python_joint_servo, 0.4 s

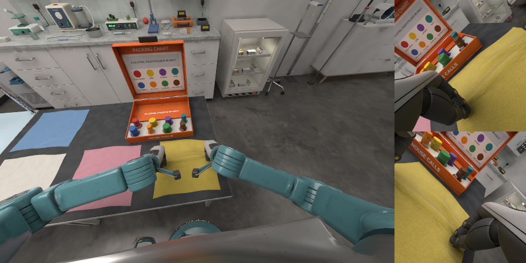R joints 30 26 -57 129 0 -99 61, 396 -94 18, 1 0 -100, 100 0 1, 0, tips 13 46 124, 22 47 125, 5 51 124. L joints 47 34 -75 129 9 -96 78, 400 96 17, 1 0 -100, -100 0 -1, 0, tips 12 -43 124, 21 -45 124, 3 -48 123. Torso joints 276. Base. Head -8 52. Camera 155 -10 524, 61 -9 -79, -14 -99 0
right.servo_j([0.522, 0.457, -0.997, 2.258, -0.008, -1.729, 1.060])
right.gripper.move(0.000)
right.move_thumb(0.013, 0.046, 0.124)
right.move_index(0.022, 0.047, 0.125)
right.move_middle(0.005, 0.051, 0.124)
left.servo_j([0.820, 0.587, -1.303, 2.255, 0.157, -1.683, 1.366])
left.gripper.move(0.000)
left.move_thumb(0.012, -0.043, 0.124)
left.move_index(0.021, -0.045, 0.124)
left.move_middle(0.003, -0.048, 0.123)
torso.move(0.276)
base.move(0.000, 0.000, 0.000)
head.move(-0.139, 0.907)

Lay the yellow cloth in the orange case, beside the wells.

right.servo_j([0.538, 0.447, -0.984, 2.285, 0.008, -1.771, 1.049])
right.move_thumb(0.019, 0.078, 0.108)
right.move_index(0.018, 0.027, 0.114)
right.move_middle(0.005, 0.044, 0.120)
left.servo_j([0.836, 0.582, -1.282, 2.283, 0.184, -1.722, 1.356])
left.move_thumb(0.016, -0.047, 0.123)
left.move_index(0.021, -0.048, 0.124)
left.move_middle(0.004, -0.050, 0.124)
